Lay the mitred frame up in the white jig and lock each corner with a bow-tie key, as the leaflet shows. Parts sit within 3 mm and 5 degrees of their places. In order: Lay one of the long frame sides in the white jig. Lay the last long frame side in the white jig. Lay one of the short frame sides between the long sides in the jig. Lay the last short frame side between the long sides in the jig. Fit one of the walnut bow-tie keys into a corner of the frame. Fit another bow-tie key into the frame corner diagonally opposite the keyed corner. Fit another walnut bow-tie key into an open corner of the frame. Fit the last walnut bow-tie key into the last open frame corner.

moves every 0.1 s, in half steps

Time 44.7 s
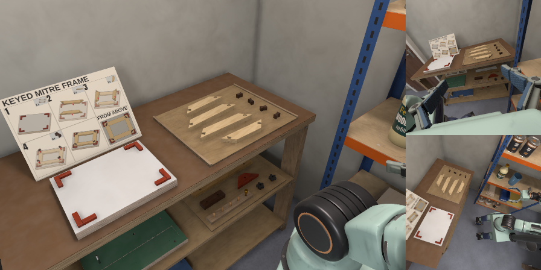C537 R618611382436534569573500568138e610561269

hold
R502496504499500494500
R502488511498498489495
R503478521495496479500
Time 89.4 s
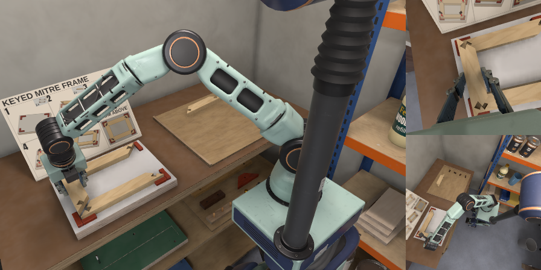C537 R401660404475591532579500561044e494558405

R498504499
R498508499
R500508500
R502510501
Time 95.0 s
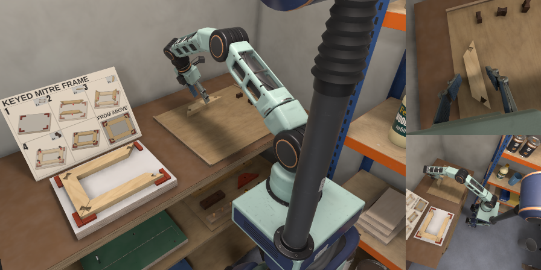C537 R494664548531591529568501426071e521574460

R498502499
hold
hold
hold
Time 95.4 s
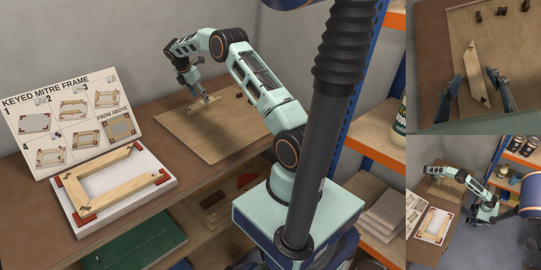C537 R494665548531591529568501426071e521574460

R500516500
R500530497500500500492
R500536497
R500530500500500500485
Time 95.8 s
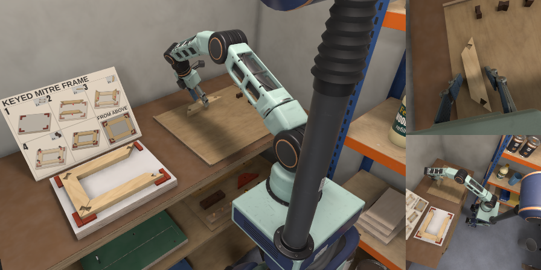C537 R493670548531591529568500426063e521576460

R500520500
R500510500
R500504500
hold
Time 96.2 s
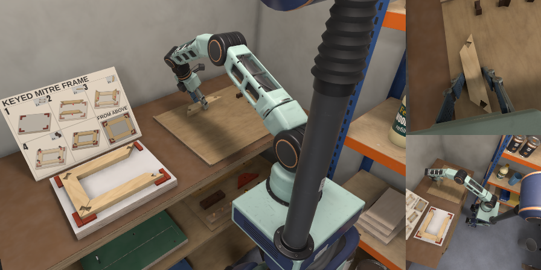C537 R493673548531591529568500426055e520578461

hold
R500498500500500500480
hold
hold
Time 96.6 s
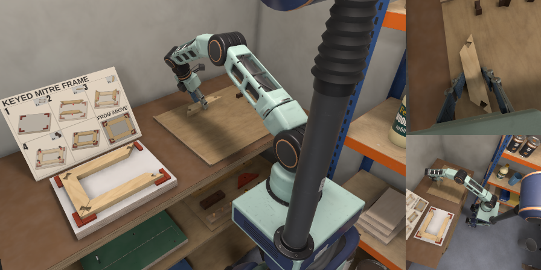C537 R493673548531591529568500426045e520578461

hold
hold
hold
hold
hold
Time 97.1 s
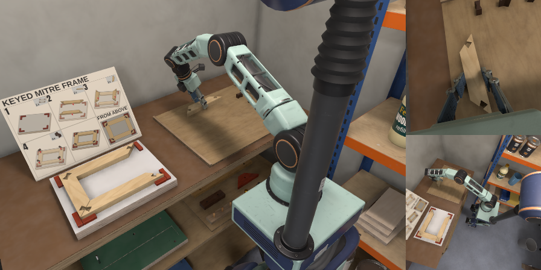C537 R493673548531591529568500426044e520578461

R500480500
R498456496500498500500
R490434477502490501500
R482430452500482500500
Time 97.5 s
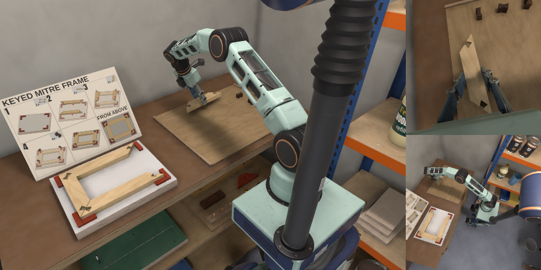C537 R493665546530591530570501428044e522572458

R469442427500472500500
R462464412498466499500
R459482407498464499500
R461490408498464499500
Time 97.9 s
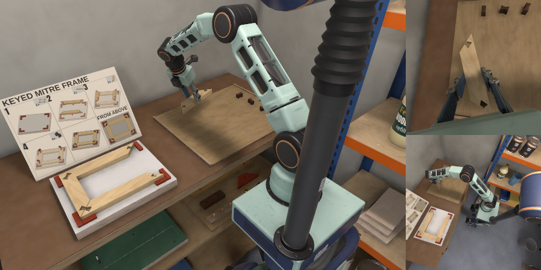C537 R485656529522590537585501447044e524554446

R459494407498462499500
R459496407498462499500
R459498407498462499500
R462500406498464499500
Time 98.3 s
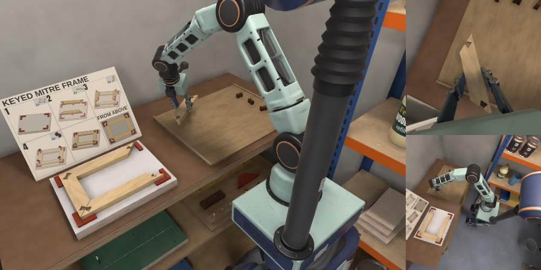C537 R476655509511590542596500473044e527544434

R460500405497464500500
R459498407497464500500
R461498408498462499500
R461498408500462500500
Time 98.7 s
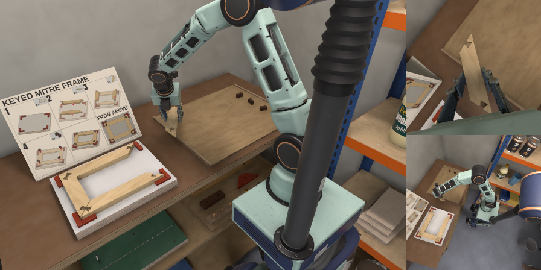C537 R467655488500590543600500501044e529538425

R461500408500464500500
R459500407497464500500
R459500407498462499500
R462500406498462499500
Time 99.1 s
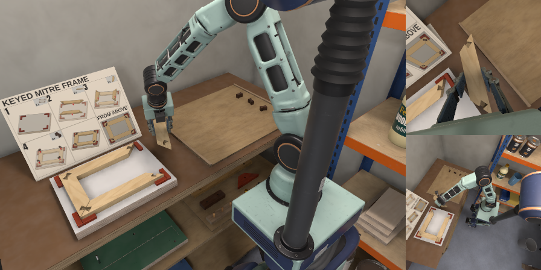C537 R459655468488590541596500529044e531535418

R462502406500464500500
R461506408499464502500
R463512415497466500500
R469514430498472499500
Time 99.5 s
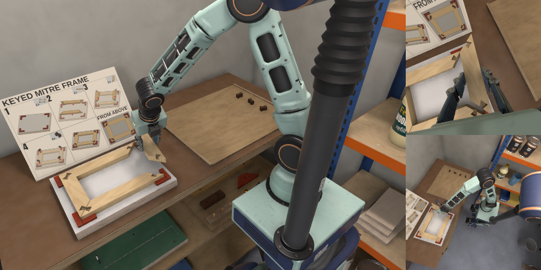C537 R450656448477590536585500553044e530534413

R479518453500480500500
R490518474500488500500
R497512490
R498506496
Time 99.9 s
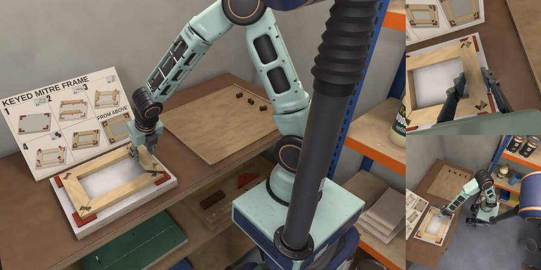C537 R447660441474591534579499561044e528535413

R498502496499500502500
hold
hold
hold
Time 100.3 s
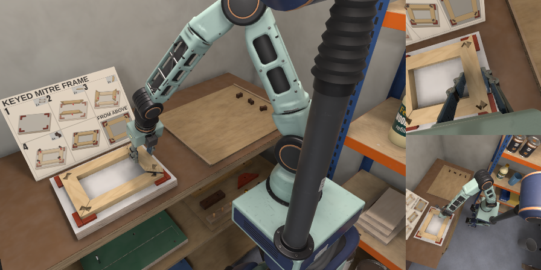C537 R447660441474591533579500561044e527535413

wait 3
R500502500
R500504500
R500508500500498500500
R500510500
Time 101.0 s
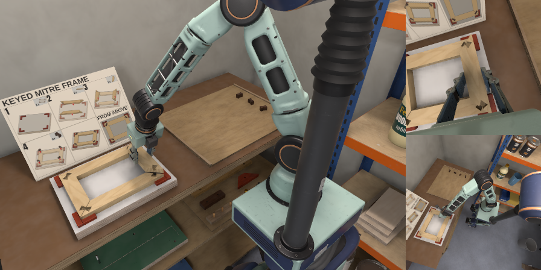C537 R447662441474591533578500562044e527535413

R500510500
R498510499
R498510499
R498510499
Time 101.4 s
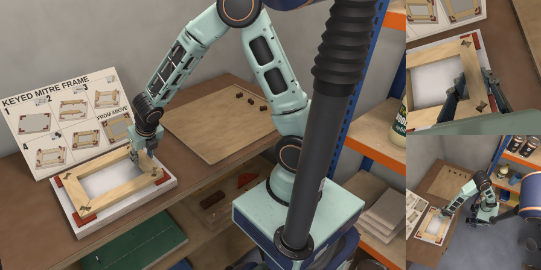C537 R447664441474591533578500562044e525536413

R500510500
R502510501
R503510502
R503510500
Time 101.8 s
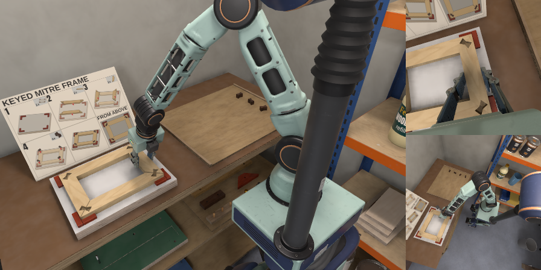C537 R447666441473591533579500562044e524537414

R502508501
hold
R502502501
hold
hold
R500500500500500500500
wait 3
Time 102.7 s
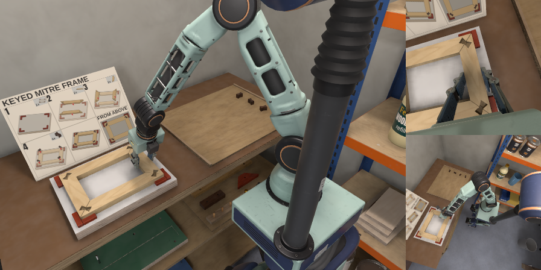C537 R447667441473590533579500562044e523537414

R500500500500500500516
hold
hold
hold
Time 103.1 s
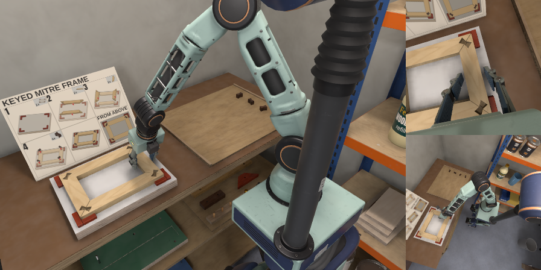C537 R447667441474590533579500562060e523537414

R500494500
R502476501
R507458508500502500500
R528450532500514500500
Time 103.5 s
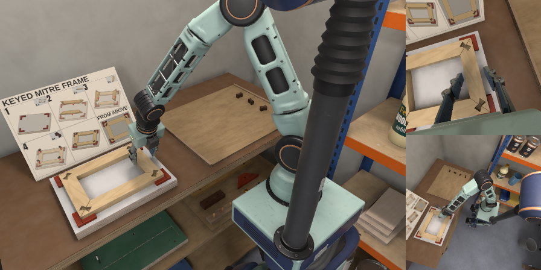C537 R448660442474590534580500561060e527535413

R551452555500526500500
R567468573500534500500
R572484580500536500500
R576494585501538498500
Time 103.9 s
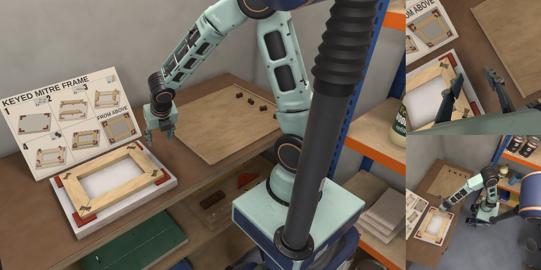C537 R463654458483590539592501539060e536531412

R578496585501538498500
R578500585501538498500
R577502583500540500500
R575500582500538500500
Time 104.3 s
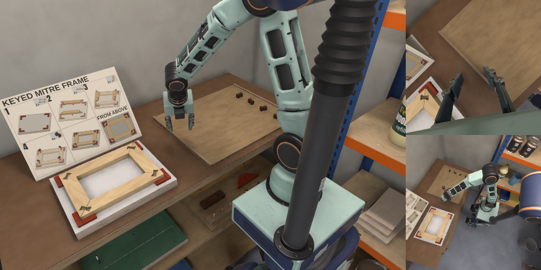C537 R480654476495591542599501510060e539531415

R577500583501538498500
R577500583501538498500
R577500586501538498500
R577500583501538498500
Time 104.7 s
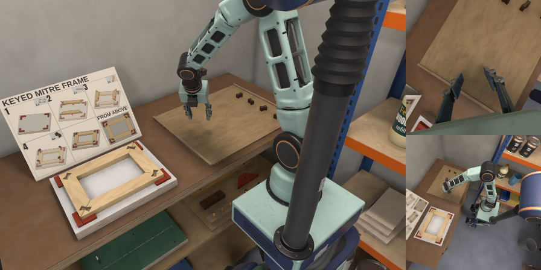C537 R497654495507591542598500482060e540532421

R575502582503538500500
R577500583503538500500
R577500583500538500500
R577500583500538500500
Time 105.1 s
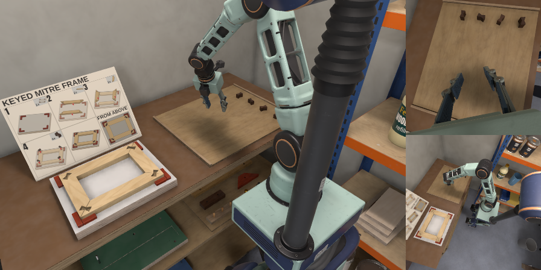C537 R514655513519591538589500455060e541536429

R577500583503538500500
R575500582503538500500
R577500583501538498500
R577502583501538498500
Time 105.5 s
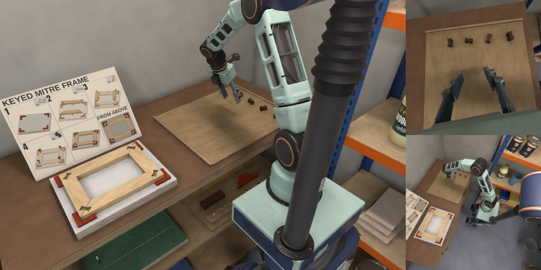C537 R530655531529591531572500431060e542542441

R578504582503538500500
R577508581503538500500
R573516578503536500500
R562528569501530498500
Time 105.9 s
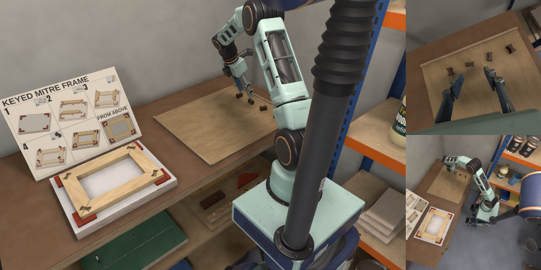C537 R546657548537590522551500414060e543554455

R552534556501526498500
R531532535503516500500
R513526516
R502514504
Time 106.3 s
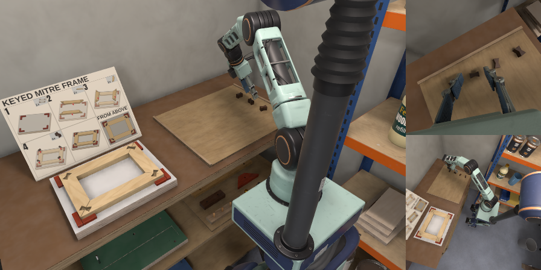C537 R552664554539590518542500409060e544564463

R500508503
R500504500500500500500
hold
R500500500
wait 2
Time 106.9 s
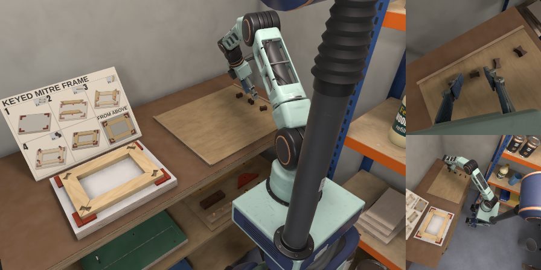C537 R552664554539590519542501409060e544565464

R500502500
R500512500500504500500
R500524500500506500492
R499526502
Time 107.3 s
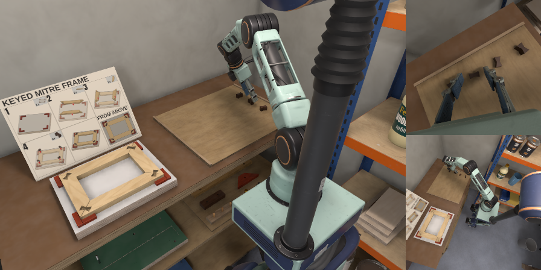C537 R552668554539590517539500408056e544566465

R500520500500502500480
R500514500
R500510500
R500504500
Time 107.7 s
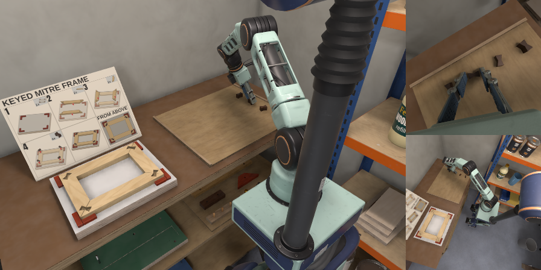C537 R552671555540590517539500408040e543568466

hold
R500500500500498500482
hold
hold
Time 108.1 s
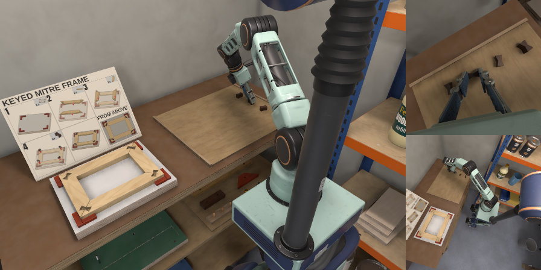C537 R552671554539590517540500408029e543568466

hold
hold
hold
R500500500500500500490
hold
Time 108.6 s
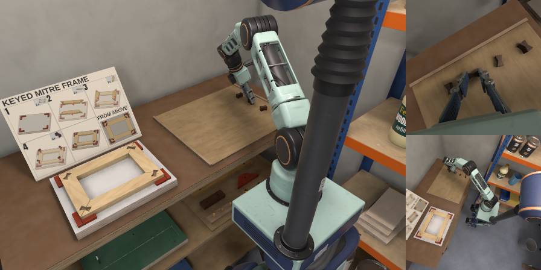C537 R552671554539590517540500408029e543568466

hold
hold
hold
R500478500
R497454498502502501500
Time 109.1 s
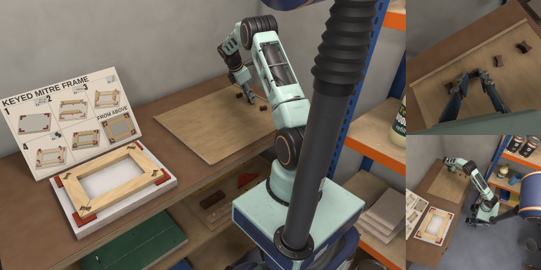C537 R552670554540590517540500408028e543567465

R484434482509506505500
R468428462517510508500
R454438446521514512500
R444460438522518517500
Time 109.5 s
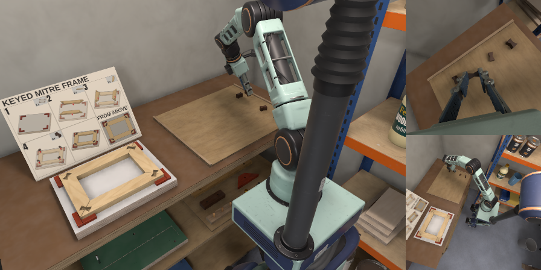C537 R546655547535590525533513407028e542553454

R440478435523518523500
R441486433521518525500
R441492433519518525500
R441498433516520528500
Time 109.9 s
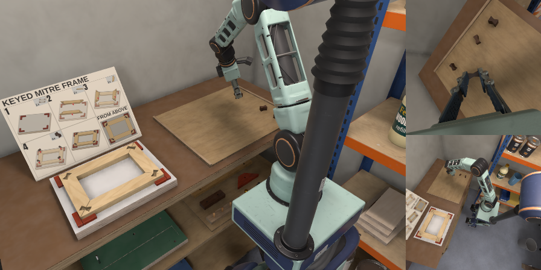C537 R533651533524590537516534407028e541541438

R441500433512518530500
R441500433511518531500
R441500433508518532500
R439500432505518532500
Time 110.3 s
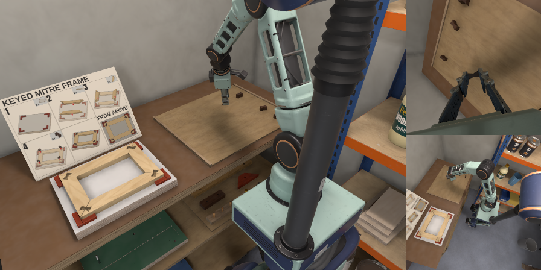C537 R520651519509590543494544410028e542534425

R439500432501518534500
R441500433497518533500
R441500433494518533500
R439500432492518532500
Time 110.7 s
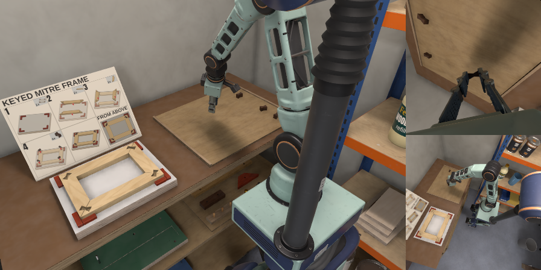C537 R507651504492590543471539413028e545530417

R441500433488518531500
R441502433486518530500
R441502433484516530500
R438500430481516528500
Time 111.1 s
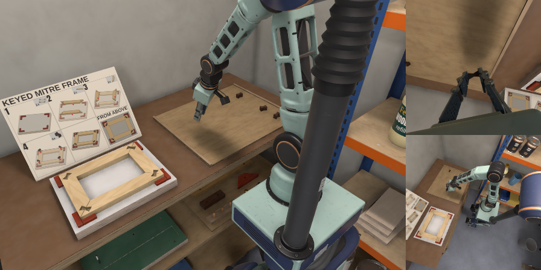C537 R494651490477590537452523415028e548528412

R441498433477518525500
R439500432476518524500
R439500432474518523500
R439500432472516519500
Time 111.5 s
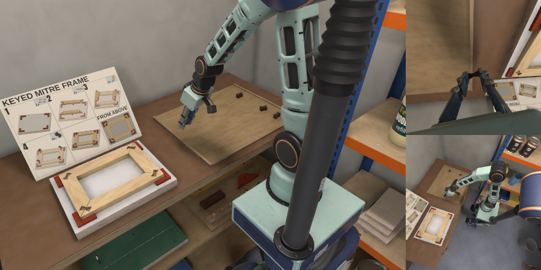C537 R481651475465590526439499421028e550527411

R440500430469516516500
R440500430469516514500
R439500432469518511500
R439500432465518508500
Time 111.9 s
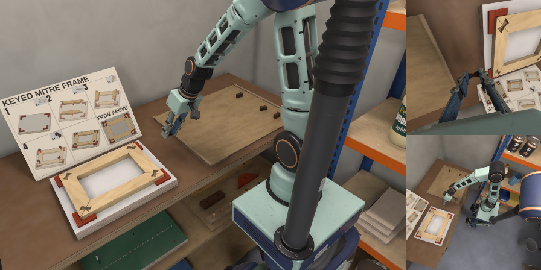C537 R468651460458590511430475433028e548528412

R442500431466518504500
R442500431466518501500
R440500430466518498500
R442500431468518495500
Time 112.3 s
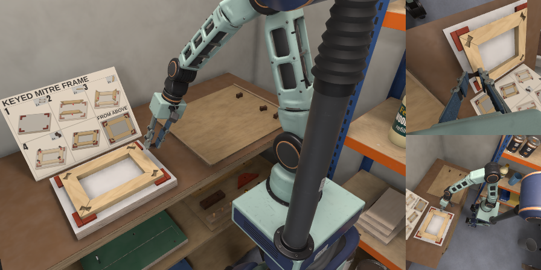C537 R455651445457590493422460452028e542530415

R444500433468516492500
R442500431467516490500
R442500431470518486500
R442500431472518483500
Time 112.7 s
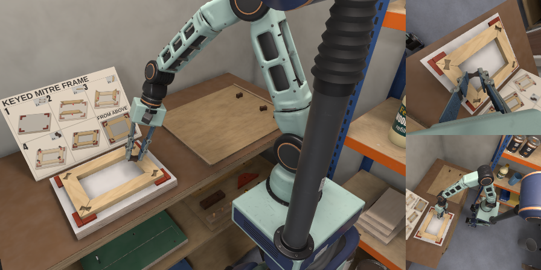C537 R442651430463590477414458472028e532534417

R442500431475518480500
R442500431476518479500
R444500433479518475500
R444502433481520475500
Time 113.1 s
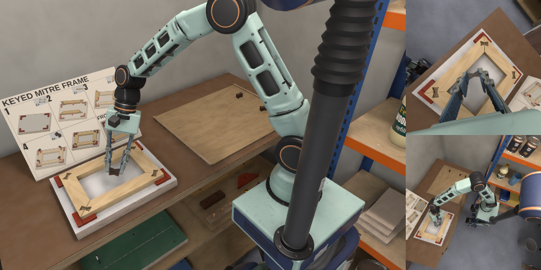C537 R430651415475590465405470491028e518541417

R442506431484520472500
R444510433487518472500
R449514439490516474500
R455518447493514477500
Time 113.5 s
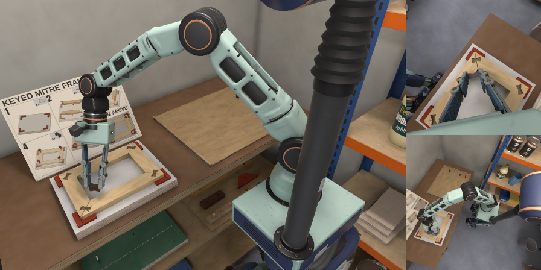C537 R418653400489590458401491506028e503551413

R472522465497510485500
R485522483498506493500
R495514493
R497506498
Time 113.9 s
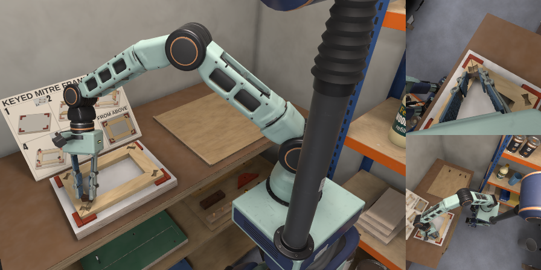C537 R414657395494590457401499511028e497557412

R498502499500500500500
R498502499
hold
hold
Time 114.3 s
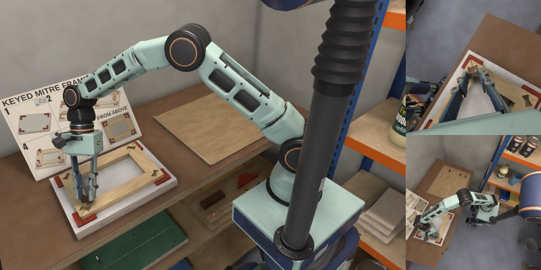C537 R413658395494590457401499511028e496558412

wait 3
R500500497
R501500493
R499500489
R499502489
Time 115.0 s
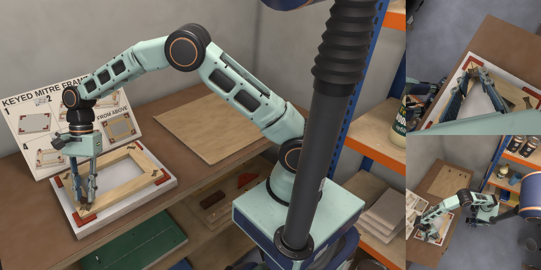C537 R413658393494590457401499511028e496558411

R499502489
R499502489
R499502489
R500502487
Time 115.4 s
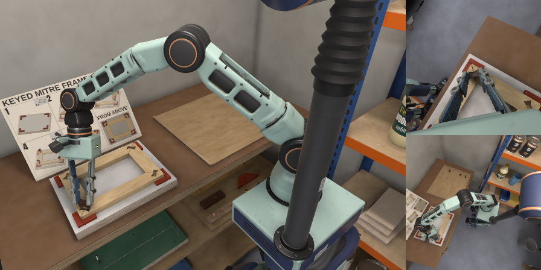C537 R413658391494590457401499511028e496558410

R500502490
R499504494
R500506500
R500508500
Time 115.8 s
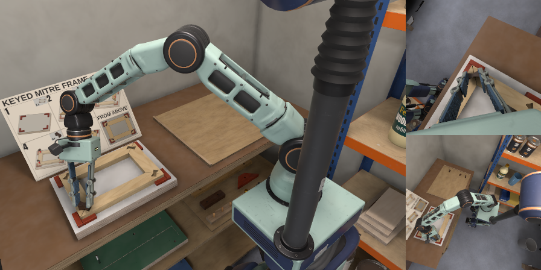C537 R413659390494590457401499511028e496558409

R500510500
R500512500
R500512500
R500510500
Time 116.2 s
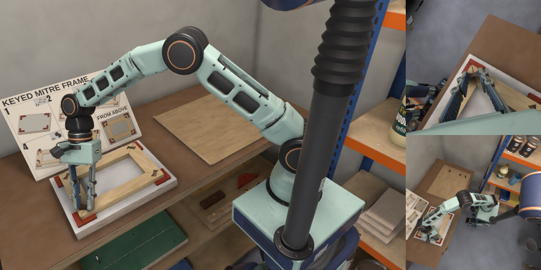C537 R413662390494590457401499511028e495559410

R500508500
hold
hold
R500500500
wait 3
R500500500500500500516
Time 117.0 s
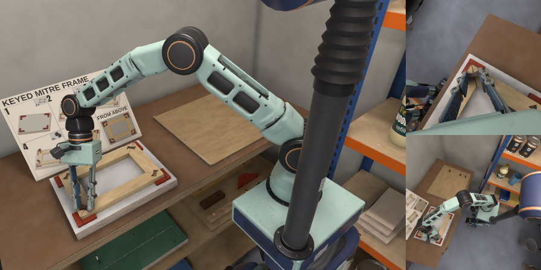C537 R413662390494590457401499511028e495559410

hold
hold
hold
R500498500
